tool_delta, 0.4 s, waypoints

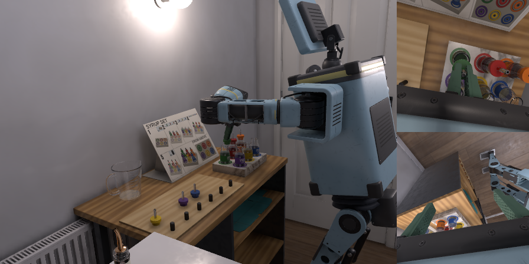R 569 375 1737, -18 97 -17, 69 0 -73, 110. L 115 435 1517, -26 95 20, 57 -2 82, 8. Base. Camera 1470, -1 26 97, 100 5 0

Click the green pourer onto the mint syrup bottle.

R500500500 L509499507501499500492
